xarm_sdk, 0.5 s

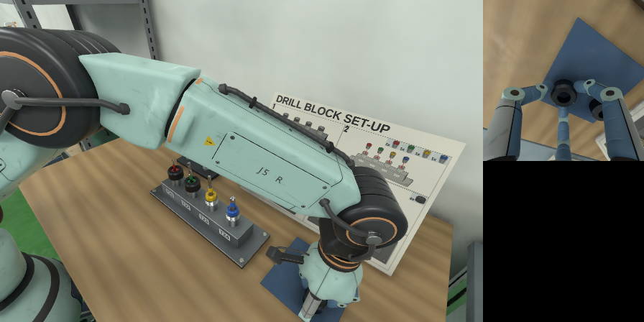R 341 -504 28, 0 1 -100, 100 -2 0, 36, tips 0 -26 146, 23 13 146, -23 13 146. Base. Camera 107 -513 481, 62 51 -59, 65 -76 1
arm.set_servo_cartesian([340.6, -503.6, 28.1, -179.9, -0.6, 89.1])
arm.set_gripper_position(218)
arm.move_thumb(0.0, -25.7, 145.8)
arm.move_index(23.2, 13.5, 146.2)
arm.move_middle(-22.6, 13.0, 145.7)
base.move(0.0, 0.0, 0.0)

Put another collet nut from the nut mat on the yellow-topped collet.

arm.set_servo_cartesian([343.4, -452.0, 96.0, -180.0, -0.5, 119.6])
arm.set_gripper_position(130)
arm.move_thumb(0.0, -13.0, 141.0)
arm.move_index(8.1, 4.3, 139.1)
arm.move_middle(-7.8, 3.9, 138.8)
base.move(0.1, 0.0, 0.0)
